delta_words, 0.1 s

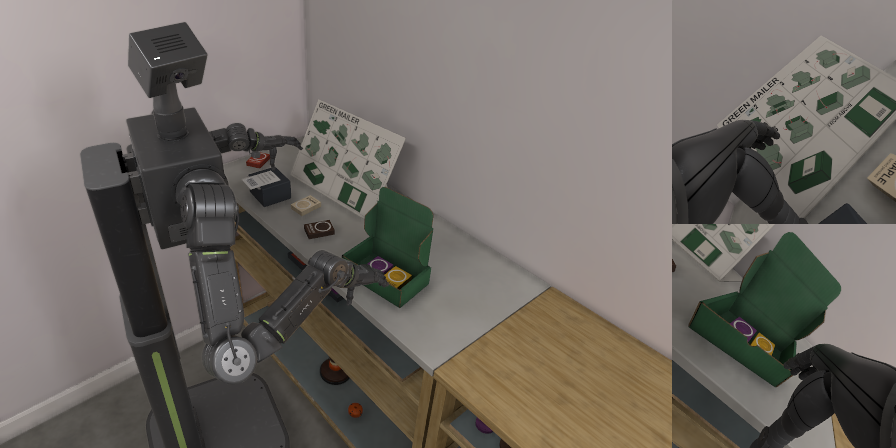R 73 953 1005, 13 98 11, 76 -17 62, 81, tips 13 -10 103, 18 89 104, 3 90 106, -10 90 102, -24 88 86. L -167 906 1614, 39 90 18, -77 43 -48, 81, tips 12 19 98, 18 -98 99, 3 -98 100, -10 -99 97, -24 -96 80. Base. Camera 1053, 0 59 81, 100 0 0

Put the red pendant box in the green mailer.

R tipaway 0t500500500i501501500r500500500l500500500 L left 35 down 12 away 52 tipnear 3 ccw 9 tipleft 4t500500500i500500500m500500500r500500500l500500500 B500500500
